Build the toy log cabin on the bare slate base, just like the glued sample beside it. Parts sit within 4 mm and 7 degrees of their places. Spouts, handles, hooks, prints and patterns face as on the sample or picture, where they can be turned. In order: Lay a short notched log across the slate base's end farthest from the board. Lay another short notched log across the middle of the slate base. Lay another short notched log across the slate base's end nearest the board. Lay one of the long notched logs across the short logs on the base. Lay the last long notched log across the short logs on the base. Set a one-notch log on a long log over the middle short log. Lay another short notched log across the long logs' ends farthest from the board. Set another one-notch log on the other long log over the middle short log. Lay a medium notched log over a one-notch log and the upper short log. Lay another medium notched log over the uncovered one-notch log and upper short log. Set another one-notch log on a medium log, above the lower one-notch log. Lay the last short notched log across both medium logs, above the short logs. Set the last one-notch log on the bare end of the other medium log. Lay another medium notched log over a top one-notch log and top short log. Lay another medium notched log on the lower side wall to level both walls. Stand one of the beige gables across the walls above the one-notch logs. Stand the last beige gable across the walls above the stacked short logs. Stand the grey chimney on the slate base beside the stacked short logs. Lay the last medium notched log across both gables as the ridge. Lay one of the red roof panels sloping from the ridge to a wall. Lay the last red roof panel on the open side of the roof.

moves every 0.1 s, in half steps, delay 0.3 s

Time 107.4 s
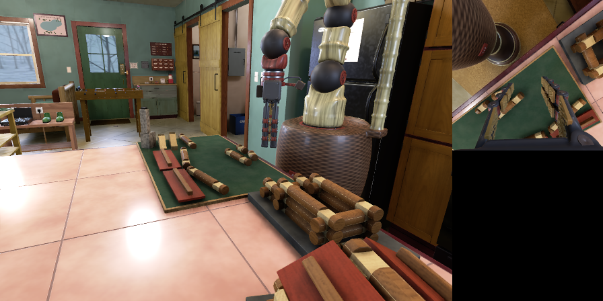C517 R529554460500600498484498401066e579410511

R477540566501476502500
R487534539501486502500
R495524515
R499516503
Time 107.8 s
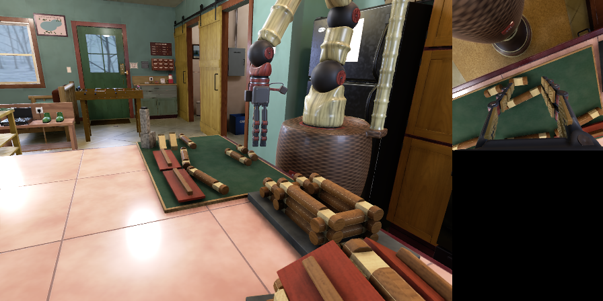C517 R522560480500600498510498401066e576410516

R501510502
R501504502501500502500
hold
hold
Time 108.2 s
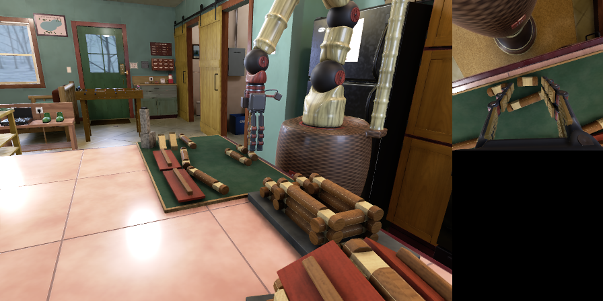C517 R520565485500600498516498401066e572412515

hold
hold
hold
R500502500
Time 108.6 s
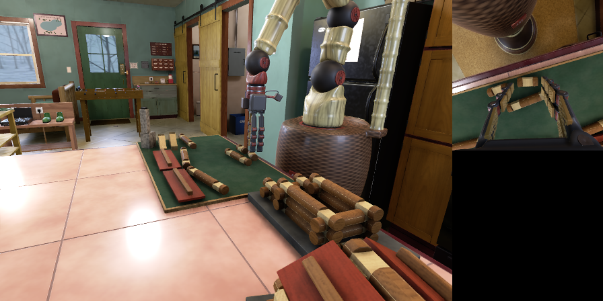C517 R520566485499600499516499401066e572412515

hold
R501502502
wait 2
R501512502
R501524502
R501536502e469512484
R501538502500500500460e468514482
R501530502500500500460e476512489
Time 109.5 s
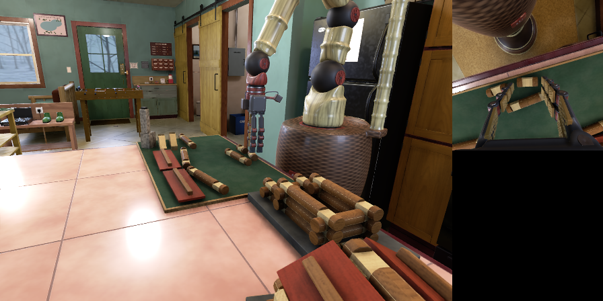C517 R520567485499600499516499401066e572413514

R502518503500500500460e490508495
Re497502499
R502502503500500500460
R501502502500500500460
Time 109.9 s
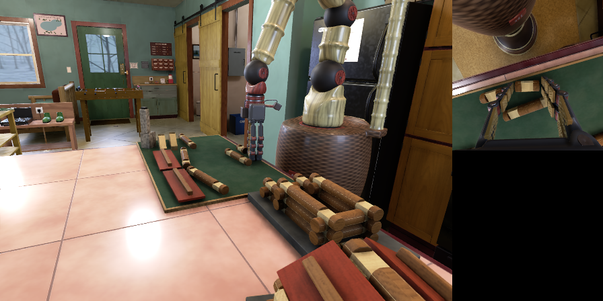C517 R520574485500600499516499401066e566416511

R500502500500500500490
R500502500500500500490
R501502502500500500490
hold
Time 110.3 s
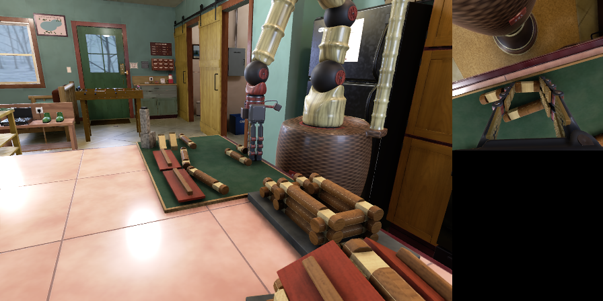C517 R520574485500600499516499401055e565416511

hold
hold
hold
hold
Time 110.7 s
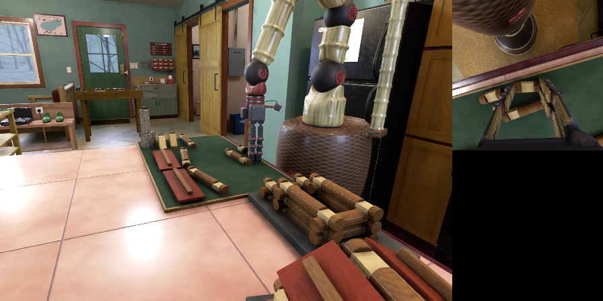C517 R520574485500600499516500401054e565416511

R501488502
R502470496500502500500
R511450472498512501500
R521442447500524500500
R527446426500534500500
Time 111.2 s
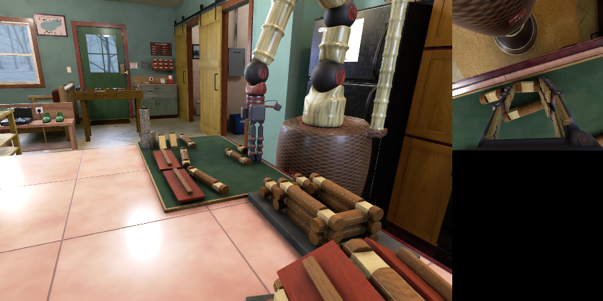C517 R520573485500600500516500401054e566415511

R529456414500538500500
R531466410499540498500
R531470410497540499500
R530474413497540499500
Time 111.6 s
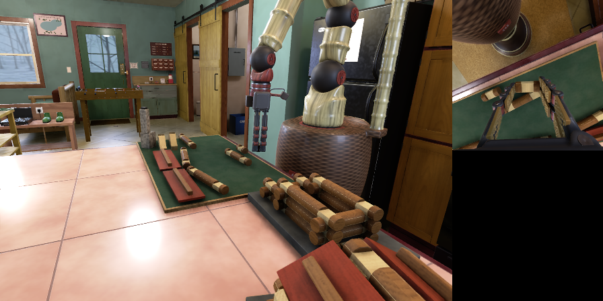C517 R524562475499600500501500400054e575411512

R533476413497540499500
R533478413497540499500
R530480413497540499500
R530482413499540498500
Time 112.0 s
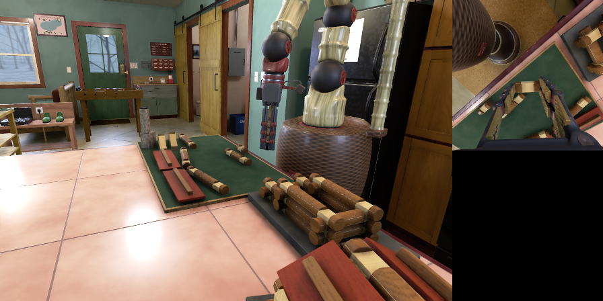C517 R530555456498600501472500404054e578410508

R530484413499540498500
R530486413497540499500
R531488414497538499500
R531490414498538501500
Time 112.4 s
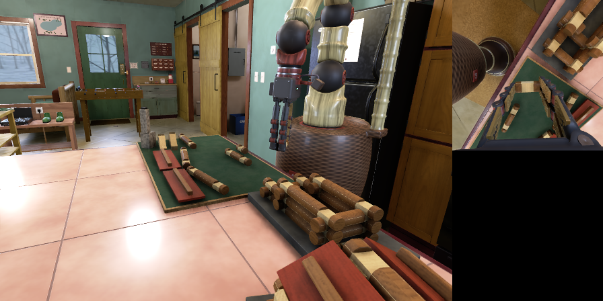C517 R537550437498600501445500416054e579411501

R531492414498540501500
R531498414499540498500
R529504418499538498500
R525514430497532499500
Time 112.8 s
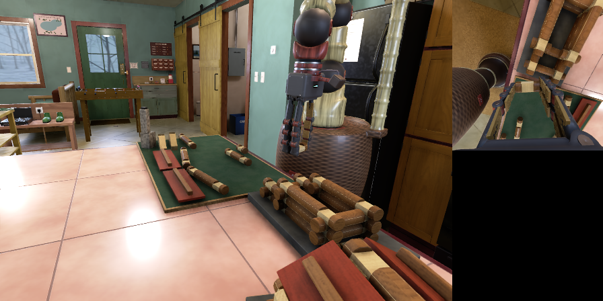C517 R544547418498600502424499435054e579413491

R521522447498524501500
R514524473498514501500
R505520492497506499500
R499512503
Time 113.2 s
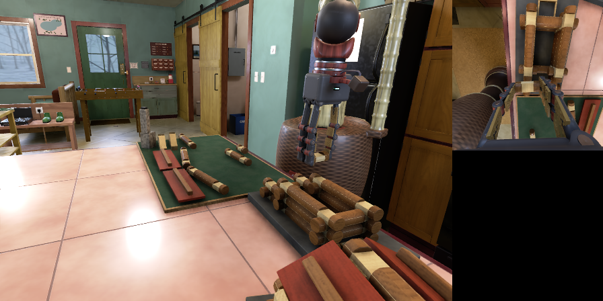C517 R550548400499600502409500458054e579418479

R499508503
R501504502500500500500
hold
R499500503
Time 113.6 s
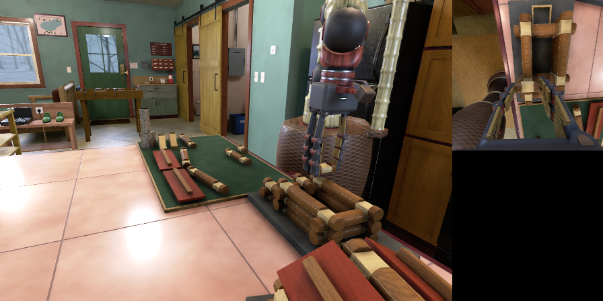C517 R552552396499600502406500465054e578420475

hold
hold
hold
R500500504
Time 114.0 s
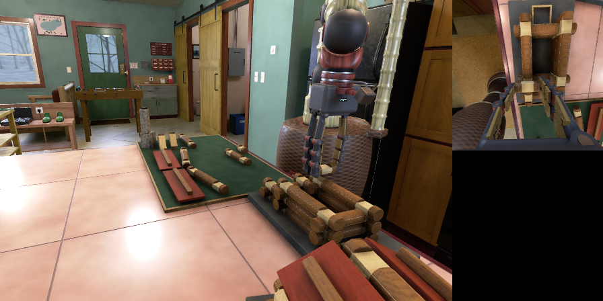C517 R552552396499600502406500465054e578420474

hold
R500500504
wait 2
R499506503
R499514503
R500520504
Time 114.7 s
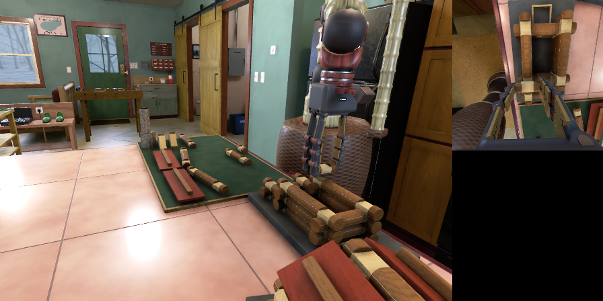C517 R552552396499600502406500465054e578420475

R500520504
R500518504
R499514503
hold
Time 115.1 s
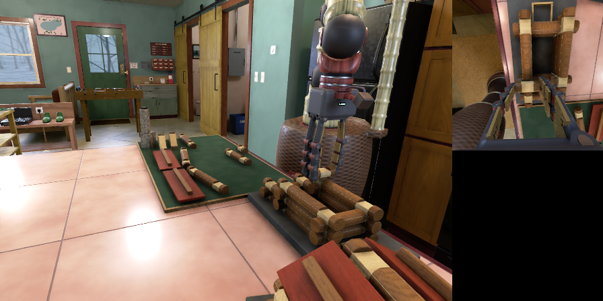C517 R552555396499600502406500465054e578421473

hold
hold
R500504504500500500512
hold
hold
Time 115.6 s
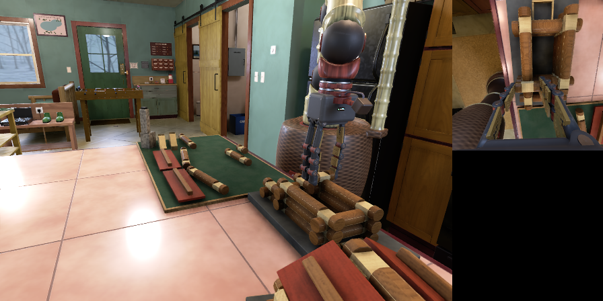C517 R552557396499600502406500465054e577422472

hold
hold
hold
hold
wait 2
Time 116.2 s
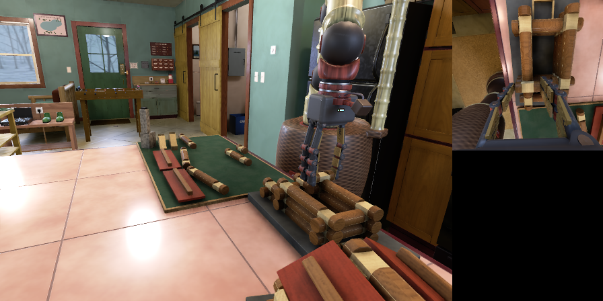C517 R552557396499600502406500465065e577422472

hold
R499486503
R500468504500500500472
R496442512
R490428525500498500500
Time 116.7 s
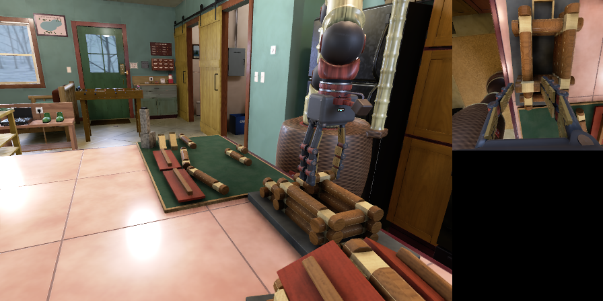C517 R552557396499600502406500465066e577422472

R472436553
R458462583500496500500
R448482598500494500500
R448492601500494500500
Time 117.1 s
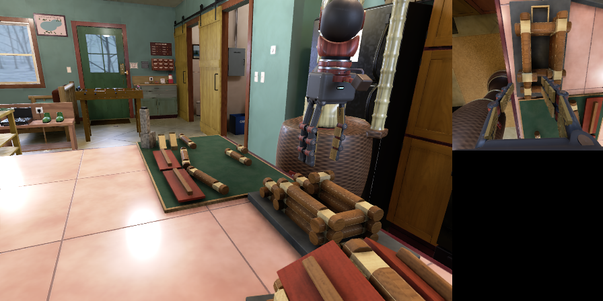C517 R550545400499600501407499464065e579417479

R449500600500494500500
R449504600500494500500
R448506598501494502500
R449510600503494501500
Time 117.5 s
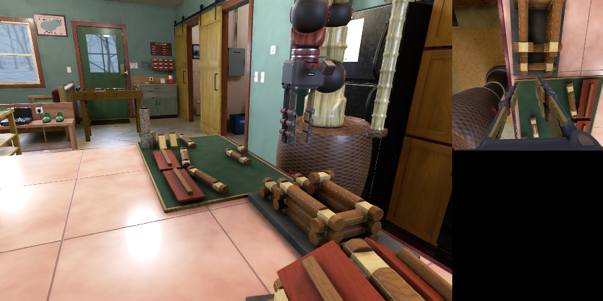C517 R539541420499600500408499460038e579412493

R448516601
R448520601500496500500
R448522598500494500500
R450526597501494502500
